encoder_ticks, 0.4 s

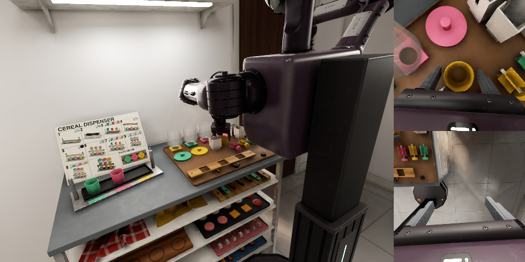R joints 7 144 -8 103 -77 52 98, 361 -470 1210, 0 0 -100, 7 -100 0, 110. L joints 86 -4 -116 56 -43 2 -69, 610 -116 846, 30 -29 -91, -71 -70 0, 76. Torso joints 746. Base. Camera -351 521 1355, 84 -40 -36, -46 -88 -8
2133,3685,1960,3217,1168,2643,3158,110,3024,1999,730,2684,1563,2067,1259,76,746,0,0,2048

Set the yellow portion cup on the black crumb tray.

2132,3685,1960,3217,1168,2643,3158,110,3024,2003,731,2690,1567,2065,1259,51,746,0,0,2048
